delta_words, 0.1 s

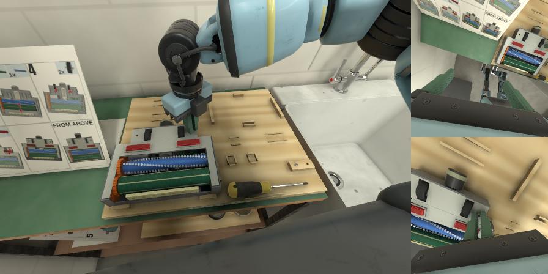R -38 333 294, 1 100 -1, 71 0 70, 8. L -320 100 94, 0 100 0, 98 0 21, 110. Base. Head -12 52. Camera 412, 0 79 62, 100 0 0

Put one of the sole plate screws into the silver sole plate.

R left 3 away 1 tipaway 1 cw 27 close 8 L left 1 down 1 tipaway 0 B500500500
